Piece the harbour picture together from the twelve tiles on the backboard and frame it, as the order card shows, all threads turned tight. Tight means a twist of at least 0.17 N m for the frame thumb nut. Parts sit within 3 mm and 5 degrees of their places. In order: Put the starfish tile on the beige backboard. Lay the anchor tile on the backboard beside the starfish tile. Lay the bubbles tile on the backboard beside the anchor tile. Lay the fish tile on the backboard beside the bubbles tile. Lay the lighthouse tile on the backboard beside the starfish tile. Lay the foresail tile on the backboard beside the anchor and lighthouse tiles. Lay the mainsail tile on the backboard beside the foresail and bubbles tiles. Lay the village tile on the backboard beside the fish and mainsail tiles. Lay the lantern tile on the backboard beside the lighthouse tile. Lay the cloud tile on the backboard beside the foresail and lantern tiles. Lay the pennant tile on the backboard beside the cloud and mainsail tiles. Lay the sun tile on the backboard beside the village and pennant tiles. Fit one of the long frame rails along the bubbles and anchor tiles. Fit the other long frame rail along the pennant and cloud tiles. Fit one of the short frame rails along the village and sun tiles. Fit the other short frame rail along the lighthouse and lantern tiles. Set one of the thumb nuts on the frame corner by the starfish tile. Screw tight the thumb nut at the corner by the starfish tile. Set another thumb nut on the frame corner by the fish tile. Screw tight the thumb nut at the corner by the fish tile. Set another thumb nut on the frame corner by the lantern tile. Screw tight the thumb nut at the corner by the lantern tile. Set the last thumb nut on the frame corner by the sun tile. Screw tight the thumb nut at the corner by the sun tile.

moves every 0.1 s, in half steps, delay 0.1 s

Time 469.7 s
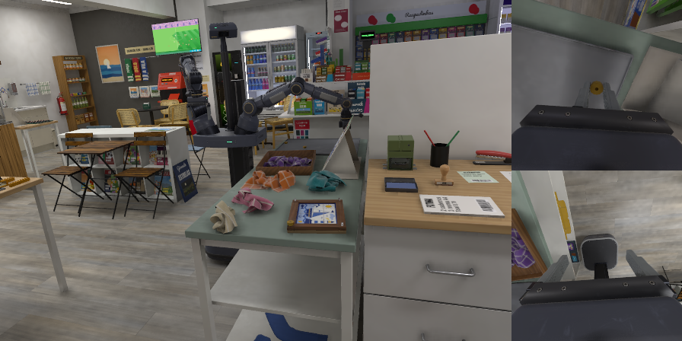C517 R413576763500600500404500529110e391495835 L630629795501600500487500401024e560542807

L395440470501452503500
L401448467501454503500
L415460472502462501500
L436472481500472500500
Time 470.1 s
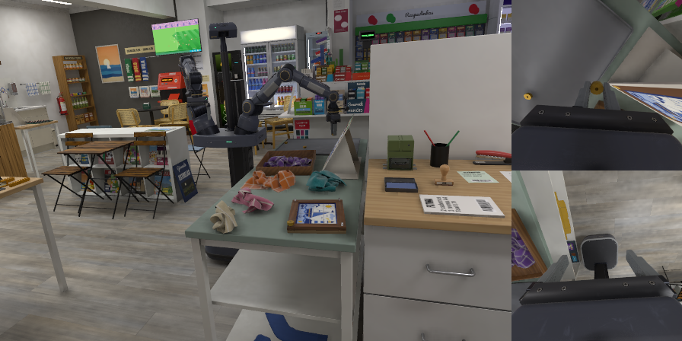C517 R413576763500600500404500529110e391495835 L607616788500600500522500403024e541517803

L461484493500482500500
L482492498
L493496500
hold
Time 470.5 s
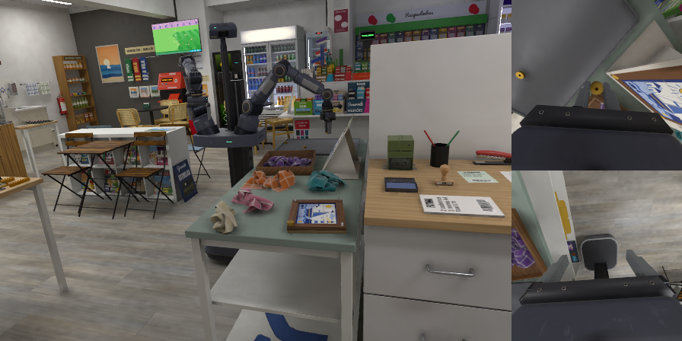C517 R413576763500600500404500529110e391495835 L602614786500600500530500405024e537514804

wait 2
B503500500
B509500500
B516500500
B524500500
